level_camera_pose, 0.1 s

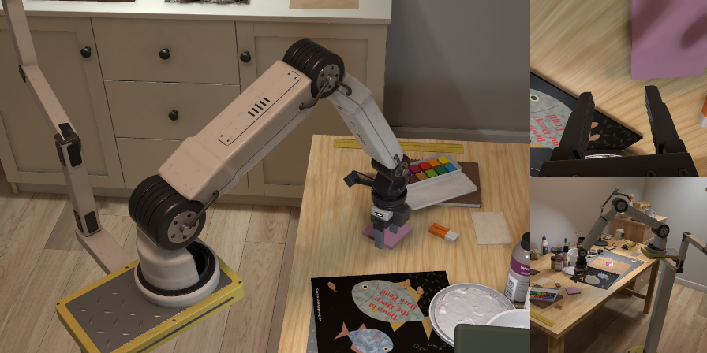R 191 1156 1211, 0 100 0, 62 0 78, 46. Camera 1209, -3 63 77, 100 5 0
R548789553500600500562500578046

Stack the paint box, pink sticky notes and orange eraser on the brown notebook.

R550789554500600500563500577046
